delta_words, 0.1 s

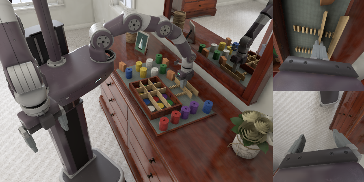R -256 516 381, 0 100 0, 65 0 76, 94. L 317 836 1026, 0 100 0, 91 0 42, 3. Base. Camera 877, 1 65 76, 100 -2 0

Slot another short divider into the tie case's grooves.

R right 0 tipaway 0 L up 4 close 3 B500500500
